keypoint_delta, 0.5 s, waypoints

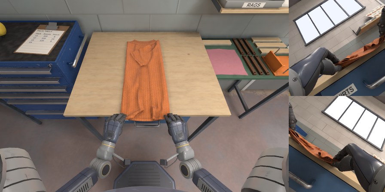R 114 621 268, -22 50 84, -13 -86 49, 0, tips 16 39 125, 22 53 127, 5 52 127, -12 43 119, -28 49 109. L -106 621 269, 23 50 83, -13 86 -49, 0, tips 17 -39 125, 22 -55 127, 9 -52 127, -12 -47 122, -28 -48 110. Base. Head 0 57. Camera 776, 0 84 54, 100 0 0

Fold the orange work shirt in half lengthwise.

R497435493507534474506538480t504538479i496475488m500487493r500501501l500501500 L503435494493533472494537477t504462479i497525488m496514493r500499500l500499500 B500500500 E500499
